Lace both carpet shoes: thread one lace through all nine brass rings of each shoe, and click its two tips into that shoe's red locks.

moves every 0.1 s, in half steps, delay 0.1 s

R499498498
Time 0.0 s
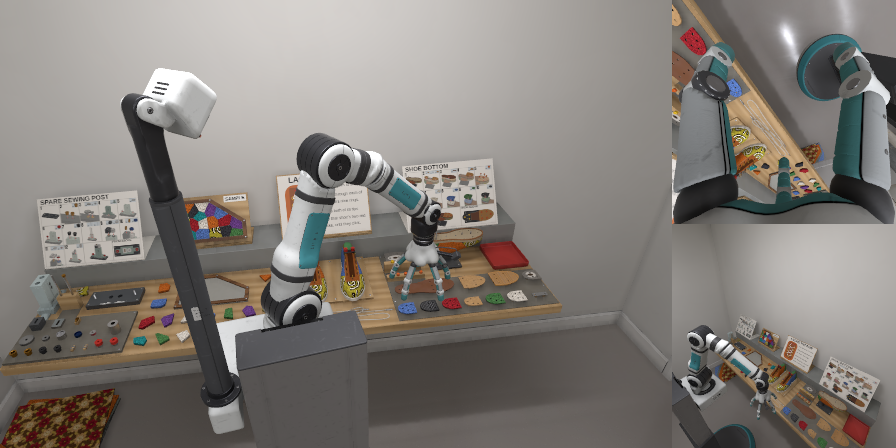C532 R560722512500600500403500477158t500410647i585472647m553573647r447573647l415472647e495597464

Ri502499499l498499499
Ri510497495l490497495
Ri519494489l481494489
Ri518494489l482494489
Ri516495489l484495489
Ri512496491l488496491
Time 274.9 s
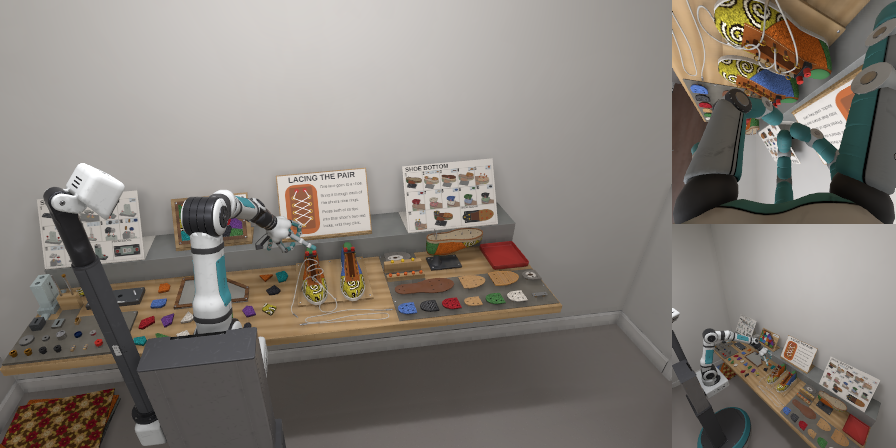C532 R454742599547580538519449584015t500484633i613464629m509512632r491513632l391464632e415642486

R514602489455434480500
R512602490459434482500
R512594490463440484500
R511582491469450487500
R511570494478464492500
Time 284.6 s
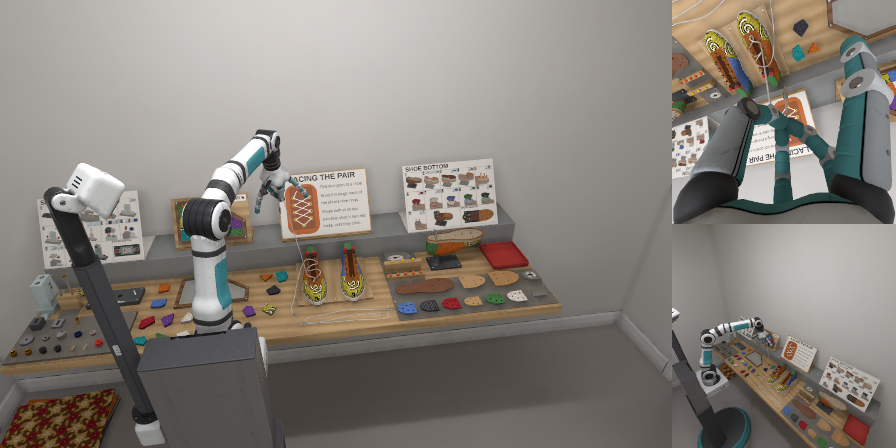C532 R444688596502596528464475590000t500494635i591470644m505505636r494504635l409471644e417641481

R497484497506500501500
R497484497504500502500
hold
R500496497501500502500
hold
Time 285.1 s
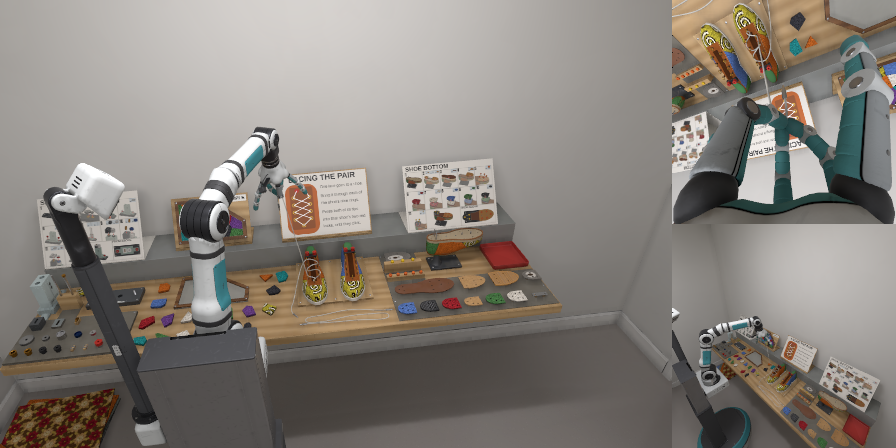C532 R444685596501595531464471589000t500494635i591470644m505505636r494504635l409471644e417640479

hold
hold
hold
R501512494497500500500
R498526488
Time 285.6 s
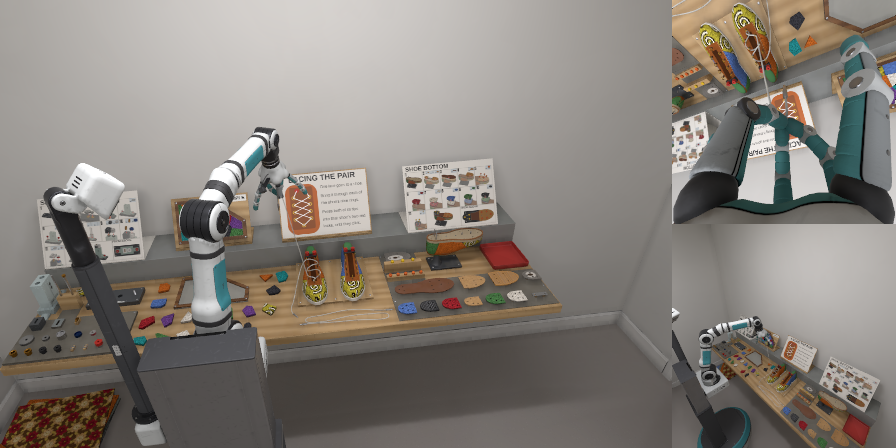C532 R444685596501595531465471589000t500494635i591470644m505505636r494504635l409471644e417640479

R496546483493502501500
R495558475490502500500
R494572474488500502500
R493580470488500502500
R492584468487502500500
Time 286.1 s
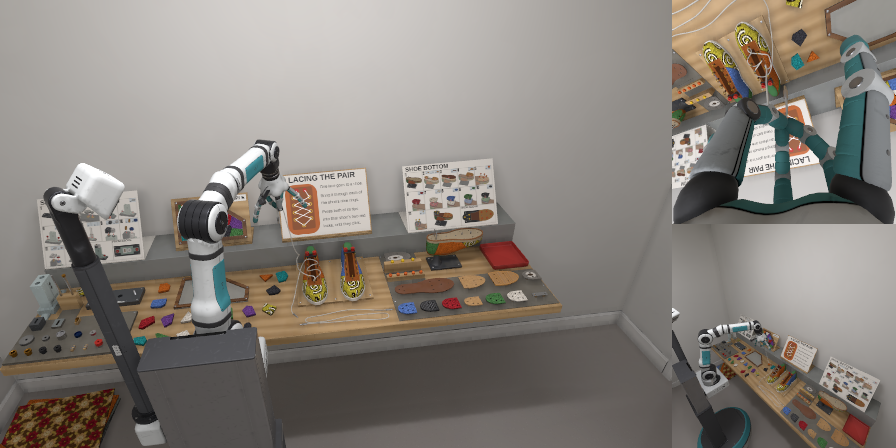C532 R442699591501597524465477591000t500494635i591470644m505505636r494504635l409471644e417640477

R492584468487502500500
R491586471487502500500
R491586471487502500500
R491584471486502501500
R492582468486502501500
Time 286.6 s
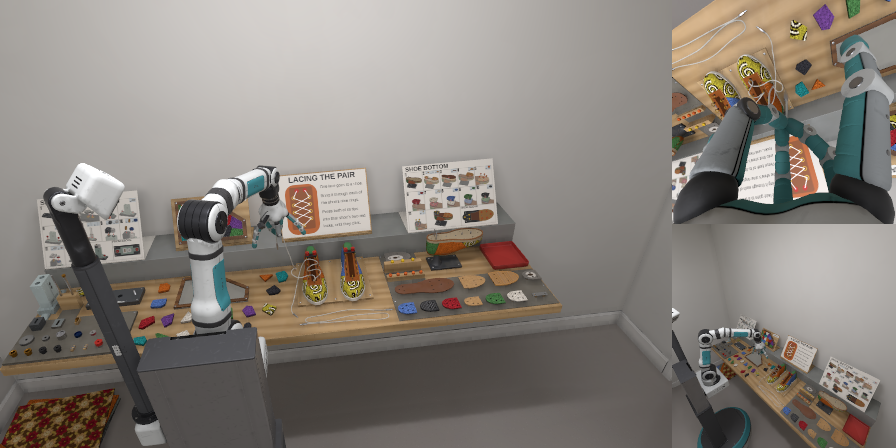C532 R439724583501599512467489594000t500494635i591470644m505505636r494504634l409471644e417640479

R494582468487502500500
R494580468490502500500
R496576470493502501500
R499572470494502499500
R501566470
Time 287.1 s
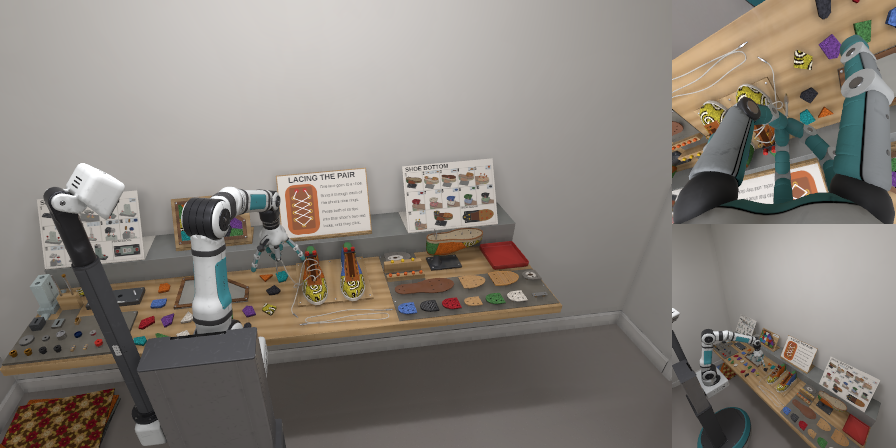C532 R438744575500600502469498595000t500494635i591470644m505505636r494504634l409471644e417641483

R504562471498500501500
R506558469498500501500
R504556471
R504556471
R505556472500502500500
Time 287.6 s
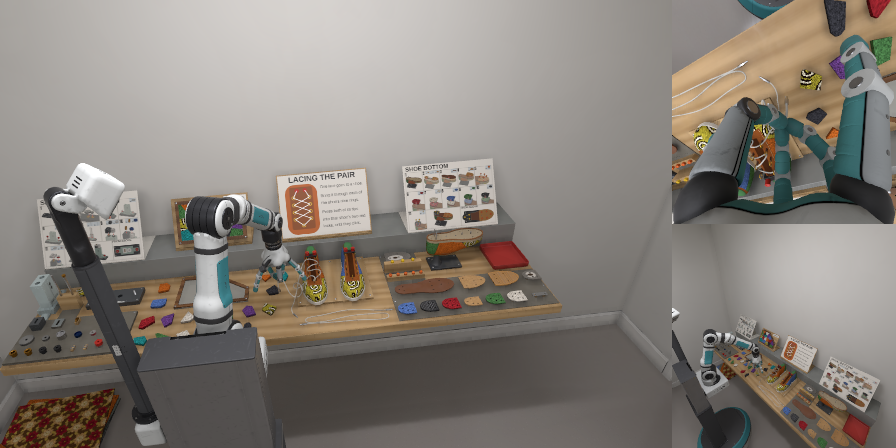C532 R438763567500600500469500595000t500494635i591470644m505505636r494504634l409471644e419642486

R505556472
R504556473
R504550476
R502542483
R501532492
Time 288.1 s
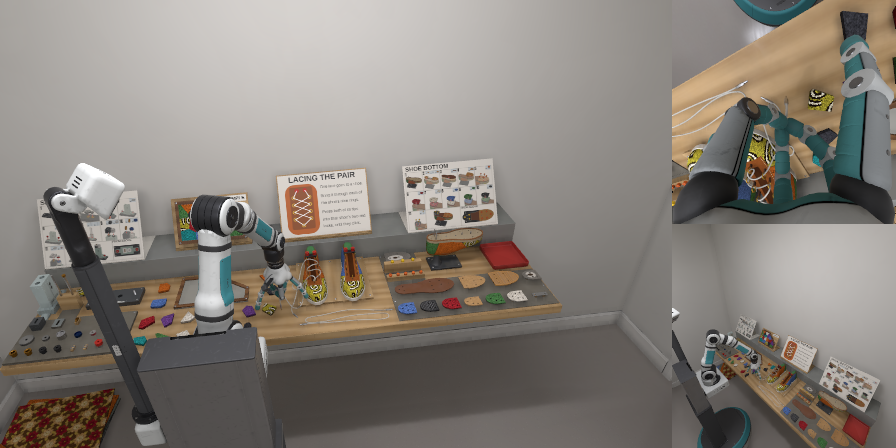C532 R439777561500600500470500595000t500494635i591470644m505505636r494504634l409471644e420644490

R502524496
R502514499
hold
R500498497
hold
